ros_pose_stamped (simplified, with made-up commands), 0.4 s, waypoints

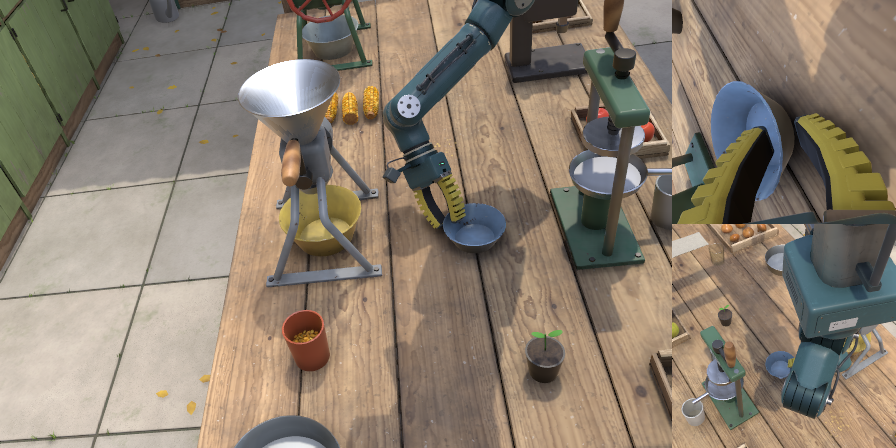R 252 -44 748, 48 49 -73, -8 -81 -59, 25. Base. Camera 1170 207 1653, -65 -36 -67, -34 93 -16
pose: {position: {x: 0.2523, y: -0.0443, z: 0.7484}, orientation: {x: -0.924, y: 0.111, z: -0.223, w: 0.291}}
gripper: {position: 0.0248}
base: {forward: 0.0000, left: 0.0000, turn_left: 0.000}

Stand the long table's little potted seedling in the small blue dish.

pose: {position: {x: 0.2518, y: -0.0484, z: 0.7582}, orientation: {x: -0.924, y: 0.112, z: -0.222, w: 0.292}}
gripper: {position: 0.0240}
base: {forward: 0.0001, left: 0.0002, turn_left: -0.001}
